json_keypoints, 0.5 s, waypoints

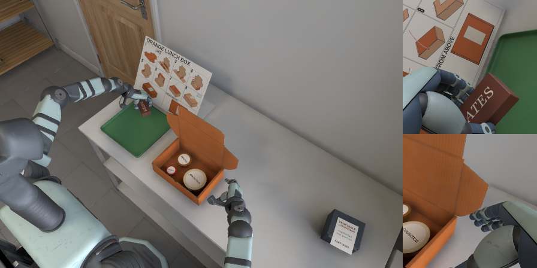R 481 -233 198, -6 58 -81, 99 11 0, 81, tips 12 -10 103, 18 89 104, 4 90 105, -11 90 102. L 642 363 70, -1 0 -100, -89 45 1, 40, tips 14 -12 104, 18 -65 105, 3 -65 105, -11 -65 102. Base. Camera 111 -450 1166, 44 37 -82, 64 -77 0
{"right": {"points": [488.6, -302.2, 295.3, 431.1, -238.4, 197.5, 531.1, -227.3, 197.7], "thumb": [12.3, -10.5, 103.2], "index": [17.6, 89.3, 104.1], "middle": [3.8, 89.5, 105.4], "ring": [-10.7, 89.9, 102.2]}, "left": {"points": [642.9, 362.8, 190.4, 615.5, 376.7, 70.6, 668.9, 349.5, 70.2], "thumb": [13.5, -12.4, 104.3], "index": [17.9, -65.1, 105.0], "middle": [3.3, -64.8, 105.3], "ring": [-10.6, -64.7, 102.2]}, "base": [0.0, 0.0, 0.000]}

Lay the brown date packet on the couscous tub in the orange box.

{"right": {"points": [488.0, -302.3, 295.6, 430.5, -238.5, 197.8, 530.5, -227.4, 198.0], "thumb": [12.4, -9.9, 103.1], "index": [17.5, 89.0, 104.0], "ring": [-10.7, 89.8, 102.3]}, "left": {"points": [537.4, 210.0, 248.5, 519.5, 224.9, 128.6, 553.2, 194.9, 128.4], "thumb": [13.4, -23.7, 102.6], "index": [17.8, -58.7, 104.2], "middle": [3.4, -60.7, 103.9], "ring": [-10.5, -63.5, 102.1]}, "base": [0.0, -0.1, 0.000]}
